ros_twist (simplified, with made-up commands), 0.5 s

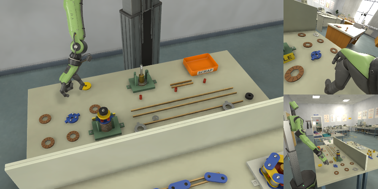R 144 -668 849, 27 0 -96, -3 -100 -1, 37, tips 15 11 113, 15 83 114, 6 43 74, -10 40 66. Base. Camera 1020 -1009 1749, -52 46 -72, 67 74 -1

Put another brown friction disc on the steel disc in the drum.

twist: {linear: {x: 0.003, y: 0.001, z: 0.000}, angular: {x: 0.00, y: 0.00, z: 0.00}}
gripper: {position: 0.037}
thumb: {thumb_x: 0.000, thumb_y: 0.000, thumb_z: 0.000}
index: {index_x: 0.000, index_y: 0.000, index_z: 0.000}
middle: {middle_x: 0.000, middle_y: 0.000, middle_z: 0.000}
ring: {ring_x: 0.000, ring_y: 0.000, ring_z: 0.000}
cmd_vel: {linear: {x: 0.000, y: 0.000}, angular: {z: 0.316}}
